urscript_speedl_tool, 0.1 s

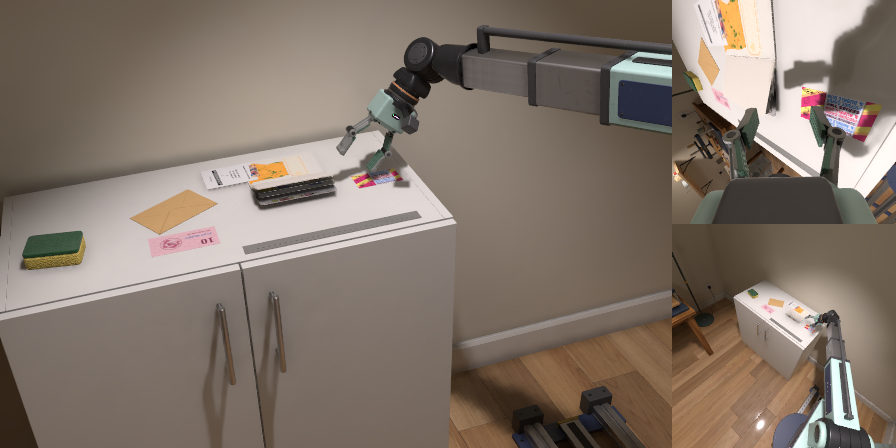R 8 717 1403, -61 77 -19, 73 64 23, 66. Base. Camera 770, -3 53 85, 100 5 0

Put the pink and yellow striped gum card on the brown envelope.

speedl(in_tool([0.005, 0.005, 0.021, 0.00, 0.00, 0.00]), a=5)
rq_move(80)
set_base([0.000, 0.000, 0.00])
